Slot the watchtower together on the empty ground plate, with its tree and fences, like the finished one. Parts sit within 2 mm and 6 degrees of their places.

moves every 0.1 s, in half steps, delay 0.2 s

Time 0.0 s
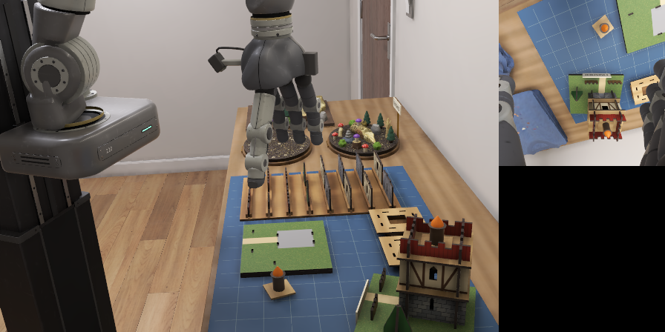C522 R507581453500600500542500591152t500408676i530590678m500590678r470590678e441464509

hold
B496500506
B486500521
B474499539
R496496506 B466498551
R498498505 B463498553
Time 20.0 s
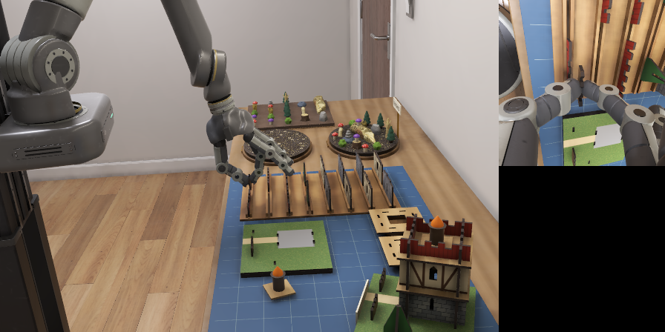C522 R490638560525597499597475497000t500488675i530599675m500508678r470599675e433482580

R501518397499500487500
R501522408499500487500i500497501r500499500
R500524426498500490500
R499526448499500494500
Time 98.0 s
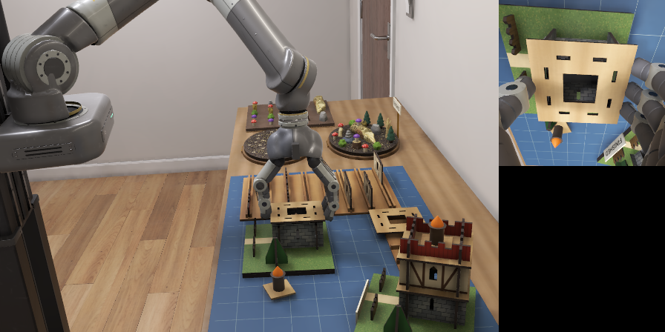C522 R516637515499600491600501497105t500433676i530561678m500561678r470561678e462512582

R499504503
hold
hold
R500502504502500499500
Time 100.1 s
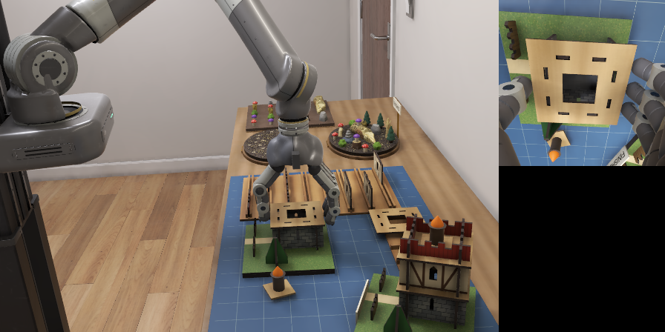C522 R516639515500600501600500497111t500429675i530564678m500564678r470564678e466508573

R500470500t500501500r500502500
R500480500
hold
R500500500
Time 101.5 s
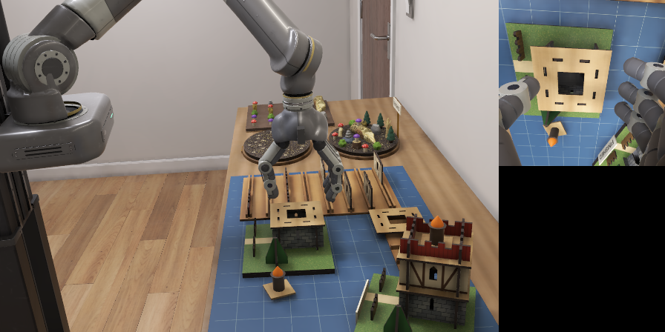C522 R520628519500600500600500497094t500437676i530555678m500555678r470555678e461503577

R532498543t500510500i500488500m500488500r500488500
R532498543499500498500t500512500i500488500m500488500r500488500
R532500543t500512500i500488500m500488500r500488500
R531502541501500497500t500512500i500488500m500488500r500488500
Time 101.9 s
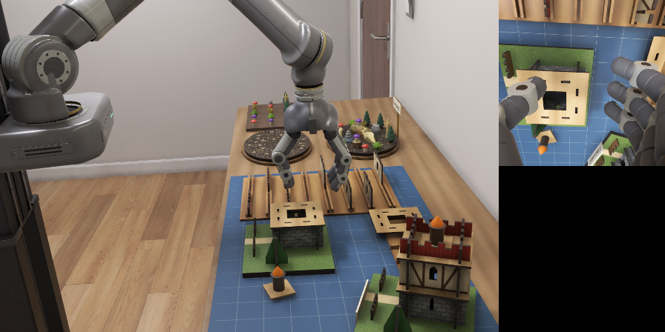C522 R527626530501600501600499497069t500447676i530540678m500540678r470540678e460506581

R533504540501500497500t500512500i500495500m500495500r500495500
R534504542t500512500i500495500m500495500r500495500
R532504543498498496500t500512500m500498500
R531506541t500501500i500498500r500499500
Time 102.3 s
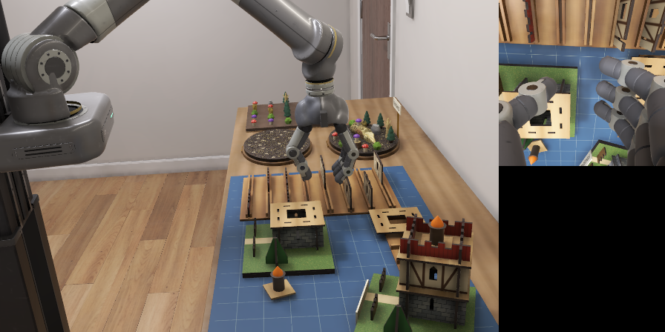C522 R534626538503600500600497497046t500458676i530528678m500528678r470528678e459509584

R530508539501500497500t500504499i500496499m500496499r500496499e502524514
R533510540t500505500i500499500m500499500r500499500e504528514
R533512540501500497500t500506499i500497499m500497499r500497499
R530516539t500502500i500501500m500501500r500501500
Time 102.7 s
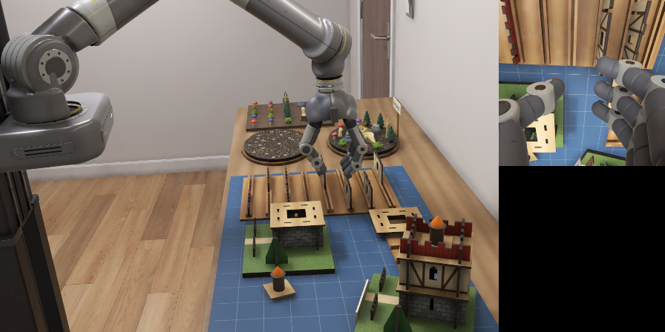C522 R542628548504600500600496498034t500467676i530524678m500524678r470525678e460514588

R524518531t500502500i500499500m500499500r500499500
R519520524501500497500t500506498i500498499m500498499r500497499
R511520515t500501500i500501500m500501500r500501500
R502516505499500498500t500500501r500502501
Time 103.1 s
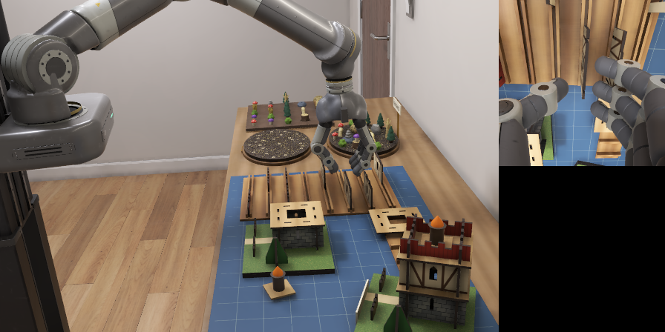C522 R548631557505600500600495498028t500472675i530523678m500523678r470523677e461520589

R500510500i500503501r500503501
hold
R500502500
hold
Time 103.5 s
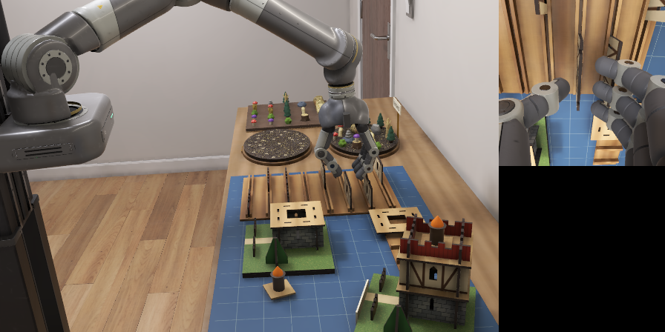C522 R550635559506600500600494497027t500473676i530524678m500523677r470524678e462523590

hold
hold
R499512498t500505500i500495500m500496501r500495500
R497524499
R500526500t500505500i500495500m500496500r500495500
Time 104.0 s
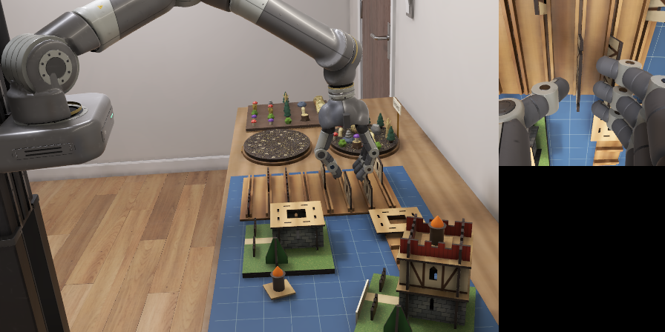C522 R550635559506600500600494497027t500473676i530525678m500524678r470525678e462523590

R500522500t500505500i500495500m500494500r500495500
R500516500t500505500i500495500m500494500r500495500
R500510500t500505500i500495500r500495500
R500504500t500505500i500495500m500494500r500495500
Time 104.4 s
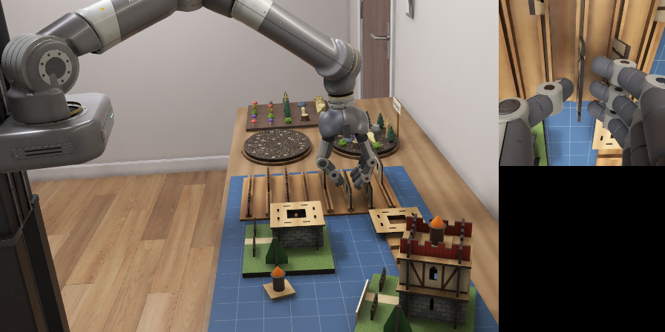C522 R549641559506600500600494497016t500479676i530518678m500518678r470518678e463526590

Rt500505500i500495500m500494500r500495500
Rt500505500i500495500m500494500r500495500
R500500500t500505500i500495500m500494500r500495500
Rt500505500i500495500r500495500
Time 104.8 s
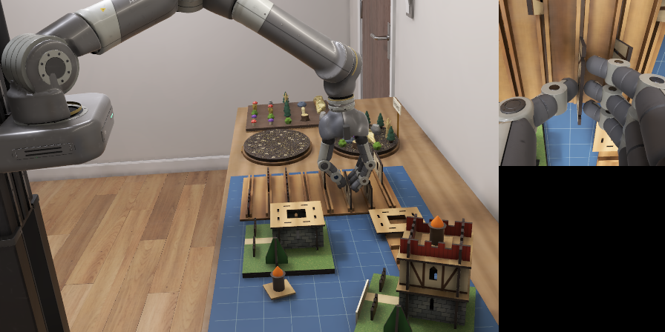C522 R550642559506600500600494497004t500484676i530513678m500512679r470513678e464526590

Rt500507497i500497499m500495498r500497499
Rt500515492i500493496m500492495r500493496
R500498500t500522488i500490494m500488493r500490494
R499482498t500520489i500490495m500488494e493494505
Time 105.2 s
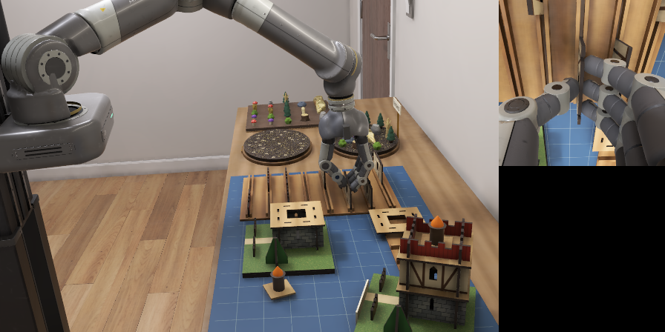C522 R550642559506600500600494497000t500486676i530510679m500509679r470510679e464526590

R495464493500500496500t500520490i500489496m500487495r500489496
R482454473500500491500
R467448449501500487500
R454452431499500483500
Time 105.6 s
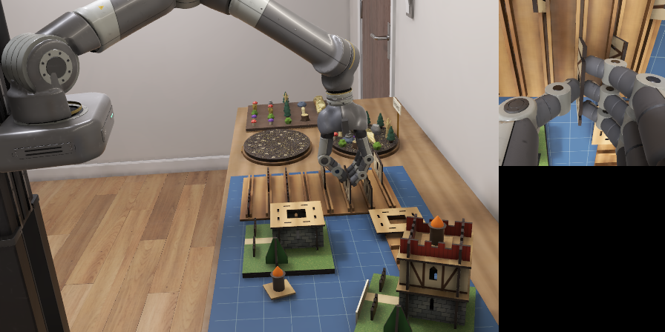C522 R549637558509600500600491498000t500488675i530510678m500509678r470509677e462524591

R446458421498500481500e465428485
R445466419498500481500e468430477
R443470416498500481500e475432463
R442476414499500483500e481434452
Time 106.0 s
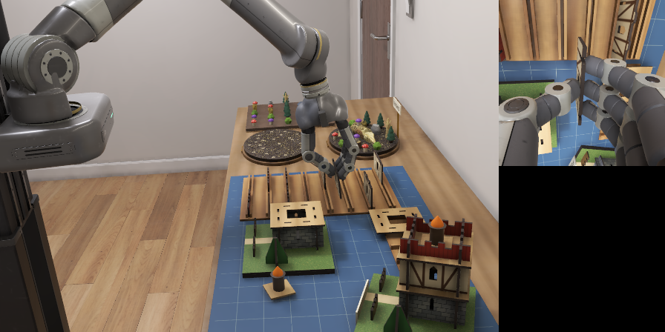C522 R539627542523597500597477498000t500488675i530509678m500509678r470509678e455508588

R445480415499500483500e487440445
R452490425498500486500e495454448
R457500438499500487500e502474460
R471512458498500490500e509494476
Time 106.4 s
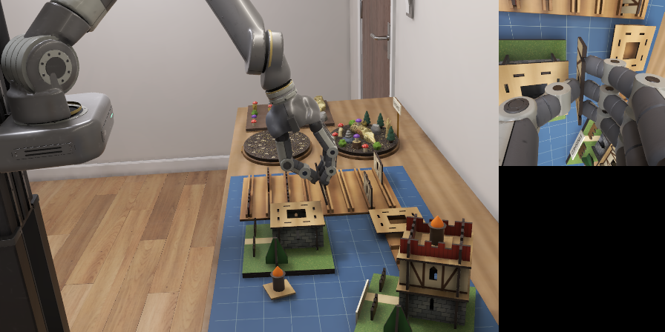C522 R527622523536593499593464498000t500488675i530509678m500509678r470509678e450493578

R485518476498500495500
R493516490
R499510498
hold
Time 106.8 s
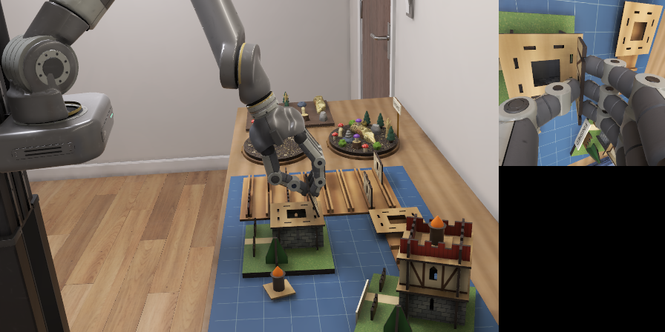C522 R522624515542591499591458498000t500488675i530509678m500509678r470509678e452490571

hold
R500500500
R500500500502500499500
hold
hold
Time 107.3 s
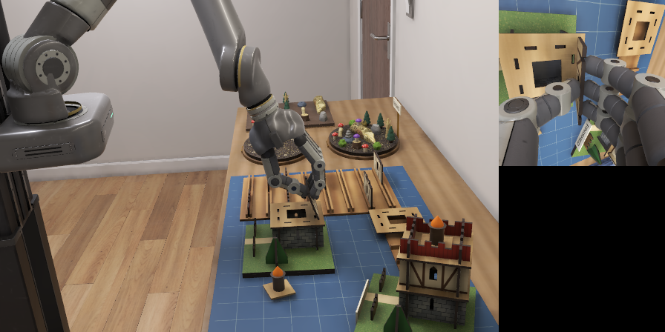C522 R522625515542591498591458498000t500488675i530509678m500509678r470509678e453491572

R496504500501500497500
R488508499500502496500
R488508499500502496500
R494504501
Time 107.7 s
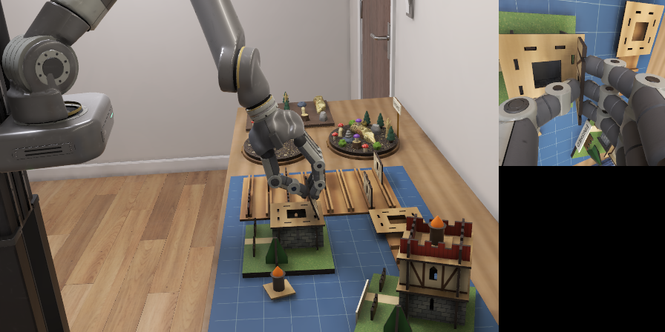C522 R521625515543590499590457498000t500488675i530509678m500509678r470509678e453491571

R500502500501500506500
R506502499501500513500
R513500499502498519500e509506496
R515498500501498526500e516524511
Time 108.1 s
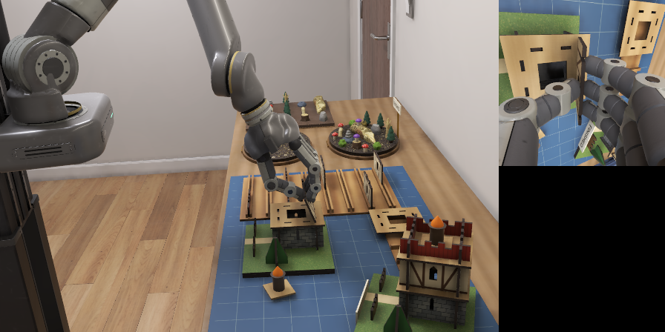C522 R520627515543590499590457497000t500488675i530509678m500509678r470509678e453492572

R518500501500500530500e523532512
R520502500501500532500e530534504
R516504497501500528500e529534502
R512506497499500518500
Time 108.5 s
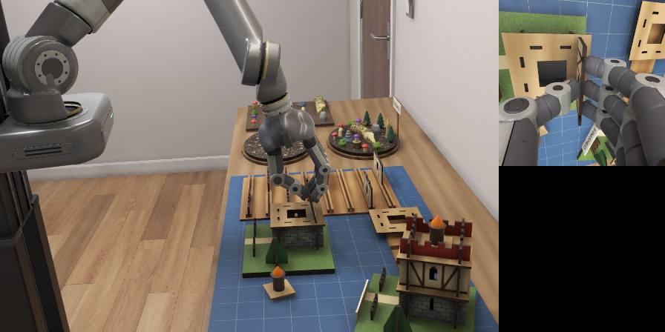C522 R523626515526597500597474497000t500488675i530509678m500509678r470509678e457495572

R506506499500500509500
hold
hold
R500502500t500515494i500491497m500490496r500492497
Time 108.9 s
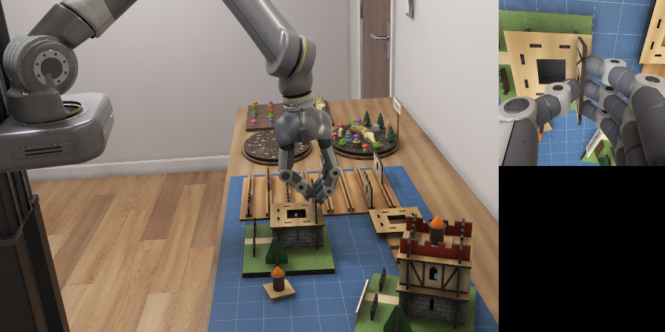C522 R525627515512599500599488497000t500488675i530509678m500509678r470509678e461501573

R500500500t500505498i500497499m500496499r500497499
Rt500499500i500501500m500501500r500501500
R500498500t500498500i500502500m500502500r500502500
R500484500t500497500i500503500m500503500r500503500
R503468501t500496500i500504500m500504500r500504500
